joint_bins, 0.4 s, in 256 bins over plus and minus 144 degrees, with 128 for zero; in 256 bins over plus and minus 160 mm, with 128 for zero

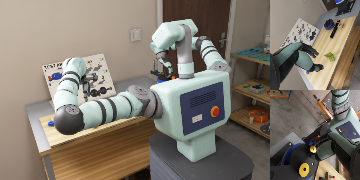R joints 111 57 -94 78 -102 143 -12, 484 -214 158, 0 -1 -100, -100 1 0, 17, tips 12 25 104, 18 56 105, 3 54 104. L joints 118 134 -84 135 136 -78 24, 341 360 229, 0 -1 -100, -91 42 0, 32, tips 12 -17 105, 20 -62 106, 6 -62 105. Torso joints 192. Base. Camera -638 628 692, 80 -43 -41, -49 -87 -5

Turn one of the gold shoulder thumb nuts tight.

111 137 151 136 141 104 183 9 128 128 128 128 128 128 128 128 128 128 128 128 128 128 128 128 104 128 128 128 128 128 128 128 128 128 128 128 128 128
